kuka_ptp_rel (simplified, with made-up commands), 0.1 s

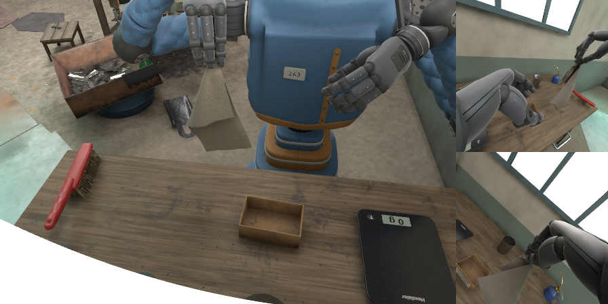R joints 103 41 -37 114 66 -102 42, 542 -201 1187, 33 10 -94, 91 24 35, 0, tips 15 38 124, 24 49 124, 6 49 125, -13 48 121. L joints 75 22 -28 125 63 -90 81, 484 14 1108, -8 -76 -64, -98 17 -9, 47, tips 17 -15 124, 26 -78 125, 6 -78 124, -15 -79 121. Torso joints 232. Camera 1049 -83 1478, -69 -14 -71, -17 99 -4

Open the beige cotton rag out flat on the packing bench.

R: GRIP(0.3)
L: GRIP(46.9)
